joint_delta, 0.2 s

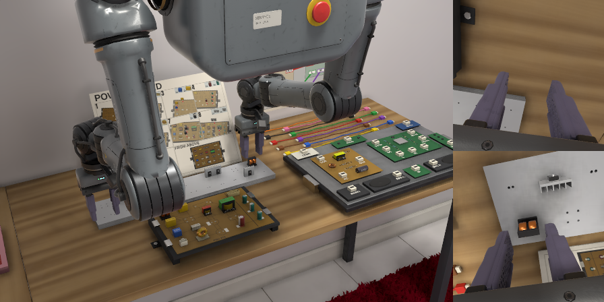R joints 7 3 -2 74 -20 -80 20, 456 -235 48, 0 0 -100, 0 100 0, 39. L joints -22 -1 -1 108 21 -86 -20, 298 262 92, 0 0 -100, 0 100 0, 46. Torso joints 656. Base. Camera -787 451 840, 79 -38 -49, -45 -89 -2

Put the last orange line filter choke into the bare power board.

R500500500500500500500500 L544483577469469490454500 B500500500
